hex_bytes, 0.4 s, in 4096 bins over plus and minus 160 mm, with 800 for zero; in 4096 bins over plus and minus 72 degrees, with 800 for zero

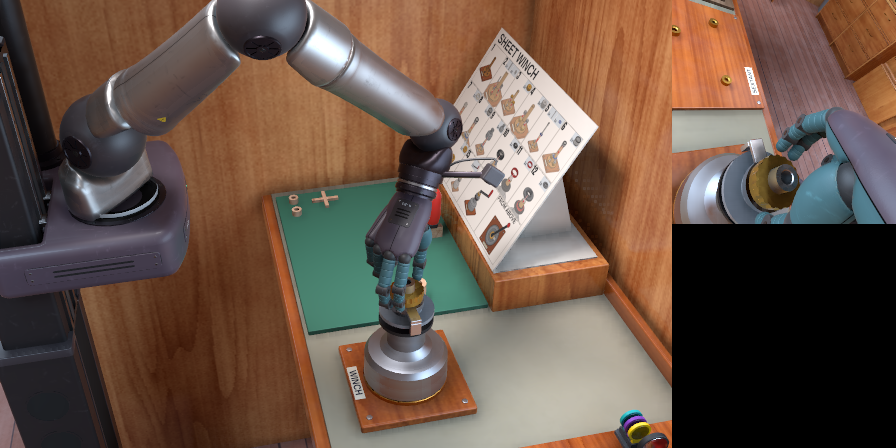R 77 761 920, 0 100 0, -51 0 -86, 59, tips 15 10 124, 24 84 125, 7 84 126, -10 40 66, -21 39 59. Base. Camera 954, -2 57 82, 100 3 0

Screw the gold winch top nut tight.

80B7FD7FD7FC8002E2609800800800800800800800800800800800800800800800800800800
